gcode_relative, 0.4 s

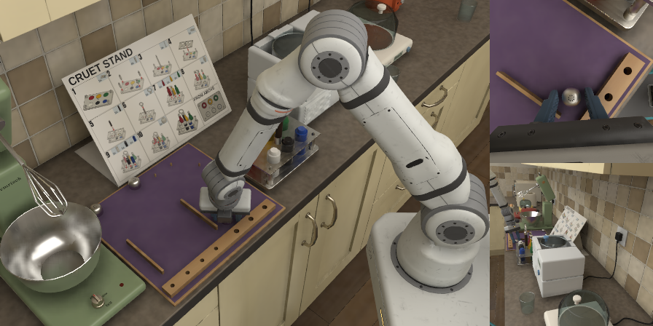R 490 -165 25, -1 -34 -94, -100 3 0, 43. Base. Camera 449 650 1011, 0 -71 -70, -100 -1 1

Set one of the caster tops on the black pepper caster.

G91 G1 X-0.3 Y0.0 Z0.9 A0.0 B0.0 C0.0 S18.8
